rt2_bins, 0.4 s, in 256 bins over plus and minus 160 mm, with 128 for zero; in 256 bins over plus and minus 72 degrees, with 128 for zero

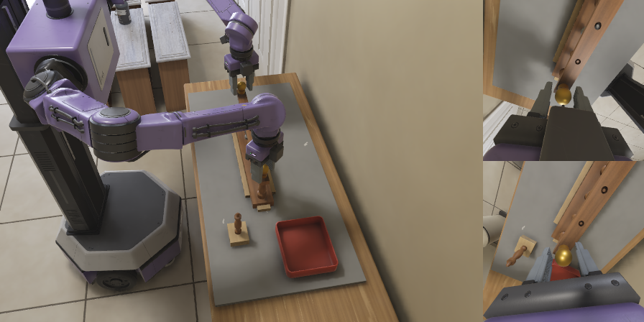R 568 -314 143, 0 0 -100, 65 76 0, 46. L 522 33 143, 0 0 -100, -92 -38 0, 44. Base. Camera 487 -1022 988, 2 66 -75, 100 -3 0

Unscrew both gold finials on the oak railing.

0 128 128 129 128 128 43 130 128 128 128 128 128 43 130 128 128 128
